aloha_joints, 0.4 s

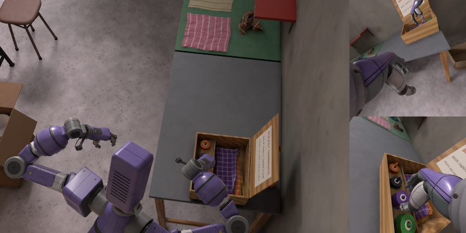R joints 129 49 -79 127 63 -95 81, 507 -133 908, 0 0 -100, 99 -12 0, 49, tips 15 14 124, 24 78 125, 6 79 126, -10 41 66. L joints 121 115 -58 140 118 -68 -9, 317 302 950, 0 0 -100, -79 61 0, 49, tips 15 -14 124, 24 -79 126, 6 -79 125, -10 -40 66. Torso joints 266. Base. Camera -103 -427 2583, 39 29 -87, 59 -81 -1
[2.105, 2.001, -1.020, 2.438, 2.064, -1.189, -0.165, 0.51, 0.015, -0.014, 0.124, 0.024, -0.079, 0.126, 0.006, -0.079, 0.125, -0.010, -0.040, 0.066, 2.256, 0.850, -1.379, 2.215, 1.093, -1.664, 1.420, 0.52, 0.015, 0.014, 0.124, 0.024, 0.078, 0.125, 0.006, 0.079, 0.126, -0.010, 0.041, 0.066, 0.266, 0.000, 0.000, 0.000]

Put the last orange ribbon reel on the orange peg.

[2.104, 2.002, -1.023, 2.439, 2.062, -1.187, -0.165, 0.52, 0.015, -0.015, 0.124, 0.024, -0.079, 0.126, 0.006, -0.078, 0.125, -0.010, -0.040, 0.066, 2.302, 0.896, -1.327, 2.220, 1.173, -1.668, 1.326, 0.51, 0.015, 0.014, 0.124, 0.024, 0.078, 0.125, 0.006, 0.078, 0.125, -0.010, 0.041, 0.066, 0.267, 0.000, 0.000, 0.000]
